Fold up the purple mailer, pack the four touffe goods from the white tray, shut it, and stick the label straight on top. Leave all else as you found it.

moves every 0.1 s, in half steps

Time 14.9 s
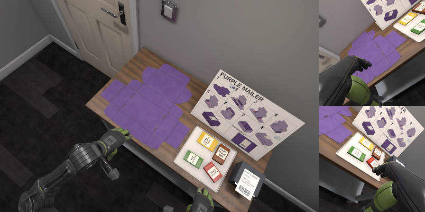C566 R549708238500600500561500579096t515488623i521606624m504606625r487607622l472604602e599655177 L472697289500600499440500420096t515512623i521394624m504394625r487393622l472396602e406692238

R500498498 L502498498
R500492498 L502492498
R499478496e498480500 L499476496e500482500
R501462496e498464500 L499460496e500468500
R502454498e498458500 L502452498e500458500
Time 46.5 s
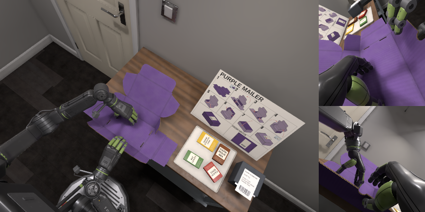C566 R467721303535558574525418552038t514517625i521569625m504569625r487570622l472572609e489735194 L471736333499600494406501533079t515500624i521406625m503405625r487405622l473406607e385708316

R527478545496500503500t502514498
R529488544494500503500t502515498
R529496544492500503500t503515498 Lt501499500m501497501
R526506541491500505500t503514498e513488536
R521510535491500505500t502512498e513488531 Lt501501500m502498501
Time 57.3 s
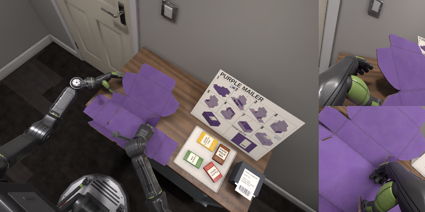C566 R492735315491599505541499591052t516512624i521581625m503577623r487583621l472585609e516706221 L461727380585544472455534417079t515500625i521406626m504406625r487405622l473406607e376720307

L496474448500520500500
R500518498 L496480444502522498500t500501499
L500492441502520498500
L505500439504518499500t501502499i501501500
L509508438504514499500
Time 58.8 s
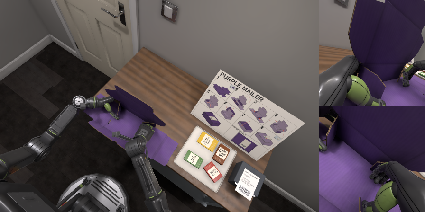C566 R492735315491599505541500591052t515511624i521580625m503576623r487583621l472585609e516706221 L467733346578543455439538430081t518502625i521405625m504406625r487405622l473406607e372732292

L502516498t497499500
hold
Lt492501499i500502500
Lt491501499
Lt490501499
Lt489501499
L504506499t487502499
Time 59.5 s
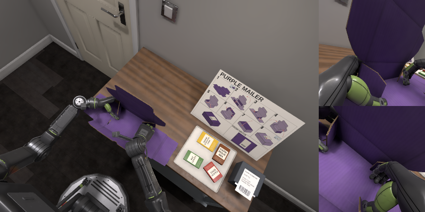C566 R492735315491599505541500591052t515511624i521581625m503577623r487583621l472585609e516706221 L467734346578543454438537430079t521500624i521406625m504406625r487405622l473406607e372732292

L504504501t487502499
L505504503t486502499i500501501
R500516498 L507504505t485501499i500501501
R500510498 L505506505t484500499
R500500498 L503510504t484499499
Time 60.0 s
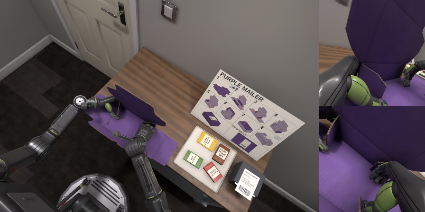C566 R492735315491599504541500591052t515512624i521581625m503577623r487583621l472585609e516706222 L468734346578542454439536430081t520503624i521407626m504406625r487405622l473406607e373732292

R502486500501502504500e508490501 L503510504t483498499
R506472499503504510500 Lt481498499
R513470494513512522500t500496501i500504501m500506501r500503501l500503499 Lt480497498
R521476489521520533500t500489501i500511501m500511501r500510501l501506499 Li501499499
R526482484524522541500t500484500i500514500m500515500r500513500l500512496 Lt479496497
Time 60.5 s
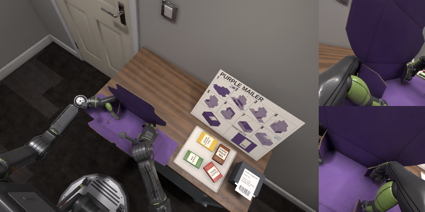C566 R495729314473595518551499586065t514509625i521588626m504588626r487589622l472589609e518706216 L468734347578543454438536430081t519502624i521407626m504406625r487405622l473406607e373732292

R533486479524522543500t501494499i500503499m501503499r500503499l500503500 Lt478496497
R548486467518516528500t501484499i500511499m500510499r500509499l500509496 Lt477496497
R558484457511510508500t501481497i499512499m500511500r500509500l500509496
R546480455508510483500t500478496i500510500r500509500 Lt476496497
R528476454506514461500t501483494i500504499r500506500
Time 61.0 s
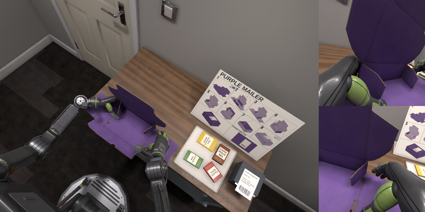C566 R507724304470589535562490578096t515486622i521604625m504604626r487602622l472602604e522707197 L468734346577543453438536430081t518501624i521406625m504406625r487405622l473406607e373732293

R514472456509516448500t500498500 Lt476496497
R506474457510518444500t500505502 Lt475496497
R498484458508520442500i500503499
R490492459508522442500t500504502 Lt474495497
R478506459506524445500 Li500500501
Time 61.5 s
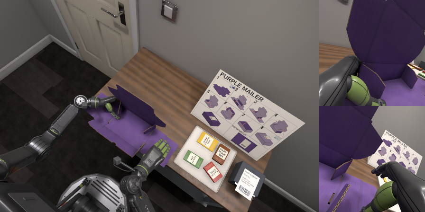C566 R510720292526587542561451563096t515488623i521602626m504604626r487605622l472603603e520711191 L468734346577542453438535430080t517501624i521406625m504406625r487405622l473406607e373732293

R470520458504526445500
R466526459504528445500e454548517 Lt474496496
R464532461506528445500e454544515
R466552461513520448500e457540494 Li500502500
R466572461519510451500e460534476
